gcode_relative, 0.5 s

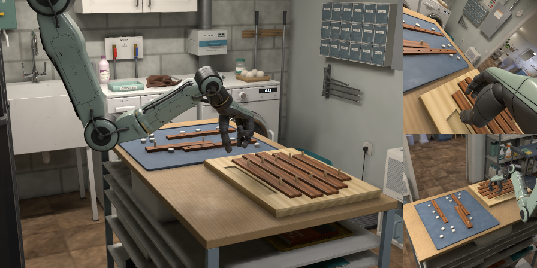R 613 -28 98, 7 -2 -100, 88 47 6, 43, tips 19 25 149, 31 87 150, 8 88 150, -13 48 79. Base. Camera 27 -1492 568, 30 92 -27, 95 -31 0

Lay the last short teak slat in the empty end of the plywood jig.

G91 G1 X-33.3 Y92.7 Z-0.3 A-0.2 B1.1 C20.1 S43.4
